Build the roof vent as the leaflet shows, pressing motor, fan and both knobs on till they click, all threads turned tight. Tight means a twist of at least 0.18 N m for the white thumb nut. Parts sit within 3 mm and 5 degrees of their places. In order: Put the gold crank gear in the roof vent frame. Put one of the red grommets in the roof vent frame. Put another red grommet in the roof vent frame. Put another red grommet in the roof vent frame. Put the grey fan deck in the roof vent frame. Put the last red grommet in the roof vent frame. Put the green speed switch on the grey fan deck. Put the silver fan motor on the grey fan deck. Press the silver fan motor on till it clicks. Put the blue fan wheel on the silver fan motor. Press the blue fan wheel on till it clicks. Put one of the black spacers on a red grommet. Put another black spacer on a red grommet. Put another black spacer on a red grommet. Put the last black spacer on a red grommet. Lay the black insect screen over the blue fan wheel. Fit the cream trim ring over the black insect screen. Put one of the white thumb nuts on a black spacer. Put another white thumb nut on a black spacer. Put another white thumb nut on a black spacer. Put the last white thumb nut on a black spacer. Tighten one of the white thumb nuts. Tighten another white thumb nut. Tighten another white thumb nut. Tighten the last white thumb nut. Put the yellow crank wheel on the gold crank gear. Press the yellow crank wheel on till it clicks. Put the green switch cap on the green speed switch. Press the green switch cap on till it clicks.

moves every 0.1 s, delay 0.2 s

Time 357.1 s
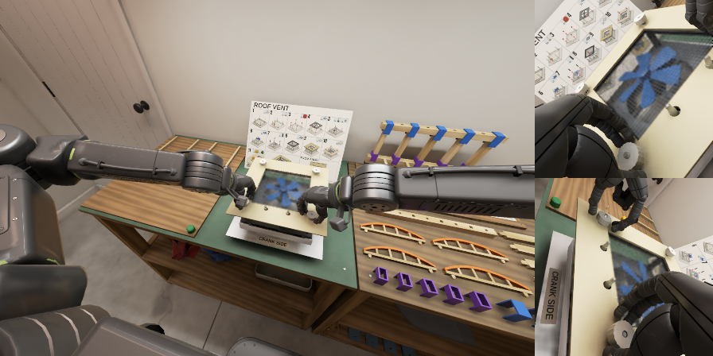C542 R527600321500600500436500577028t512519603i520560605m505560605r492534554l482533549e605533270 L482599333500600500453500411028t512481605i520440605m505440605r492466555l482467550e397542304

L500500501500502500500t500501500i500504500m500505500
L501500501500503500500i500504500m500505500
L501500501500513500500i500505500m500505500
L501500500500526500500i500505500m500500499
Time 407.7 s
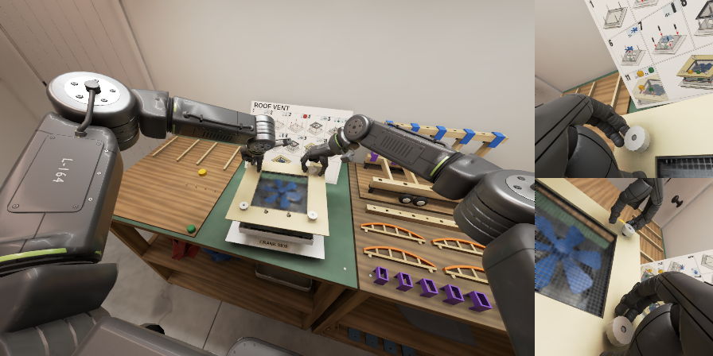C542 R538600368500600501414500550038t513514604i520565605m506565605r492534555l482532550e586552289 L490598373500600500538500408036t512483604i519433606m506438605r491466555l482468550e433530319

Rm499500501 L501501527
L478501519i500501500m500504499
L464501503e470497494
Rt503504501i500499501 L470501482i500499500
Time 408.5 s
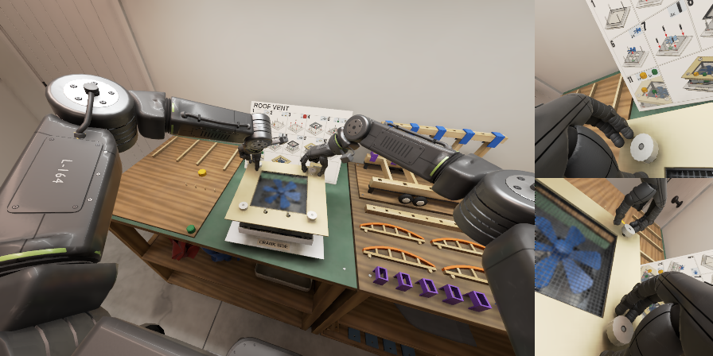C542 R538600367500600501414499550038t513514605i520565606m505565606r492534555l482532550e586552289 L487598373501600500538500407034t513484604i520437605m505438605r491466555l482468550e432530319

Rt503504500 L533501513
L519501522i500506499m500501500
L501501527e510505503
Ri500499500 L478501519i500501500m500504499
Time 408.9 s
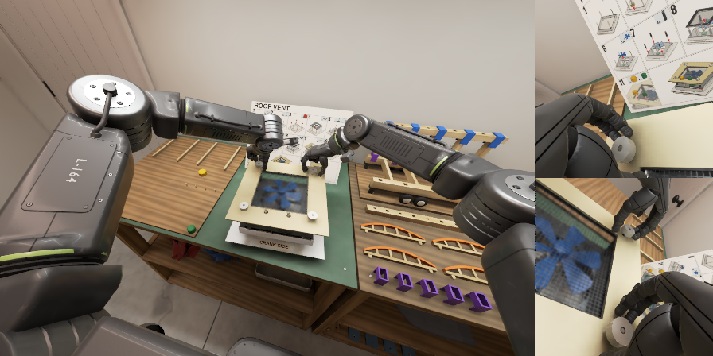C542 R537600367500600500414500550038t513514605i520564606m505564605r492534555l482532550e586552289 L495598376500600500538500407036t512484604i520437605m505434606r491466555l482468550e440532321

L464501503m500501500
L470501482
L486501469
Rt502503500i499497499 L507501476t496495500
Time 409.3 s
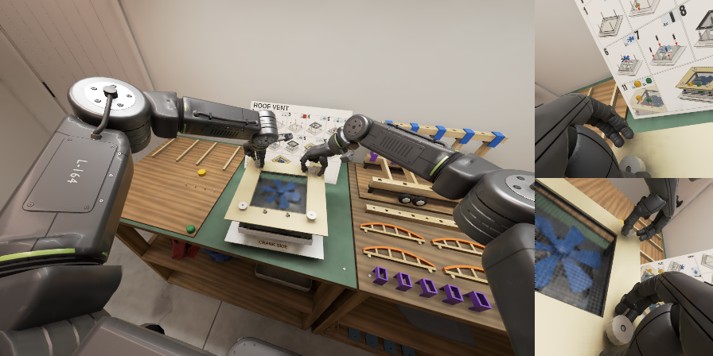C542 R537600367500600501414500550038t513515605i520566606m505565605r492534555l482532550e585552289 L487598378500600500538500407038t516488605i520438605m505438605r491466555l482468550e433531320

Ri499497499 L523501490t499498500e518497503
Ri499497500 L532501504
L533501512
Rm501501501 L520501522i500506499
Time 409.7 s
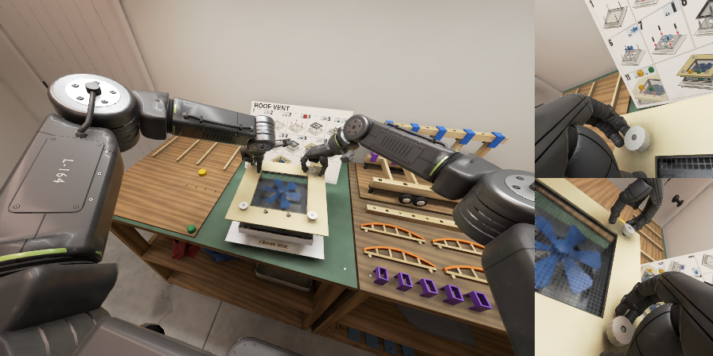C542 R538600367500600500414500551037t513513604i520564605m505563605r492534555l482532550e586552289 L491598373500600500538500408036t512484604i520432606m505437605r491466555l482468550e435530320

R502517499i500499500 L501501527
L478501519m500504499
Ri500498500m501501501 L464501503i500499500
L470501482e469492491
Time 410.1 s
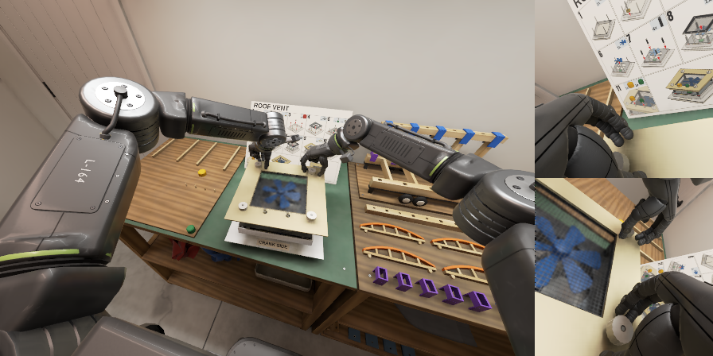C542 R537600367500600501414499550037t514515604i520564605m506564605r492534555l482532550e585552289 L493599380500600499538499407033t512484604i520438605m505437605r491466555l482468550e439533321

Rt501504501 L486501469
Rm500500501 L507501476
Rt500503501 L522501490
L532501504m500499500
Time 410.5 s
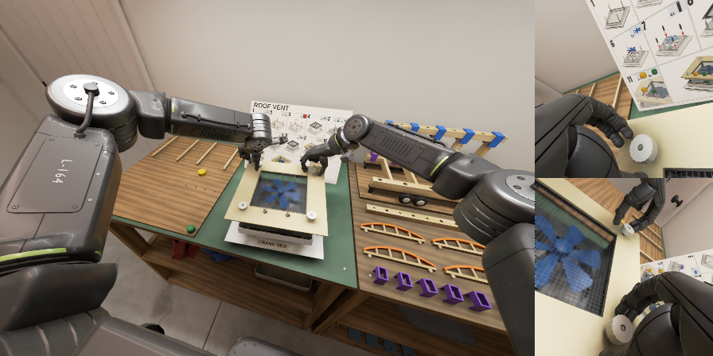C542 R537600367500600501414500551037t514515604i520564605m506564605r492534555l482532550e586552289 L487598374501600500538500407034t513485604i520437605m505438605r491466555l482468550e432530319

Ri500499500m500501501 L533502512i500504500
Rt500504500m500502501 L520501522i500506500
Ri500501501 L501501528m501505499
Rm500503501 L478501519i500501500m501505499e487502499
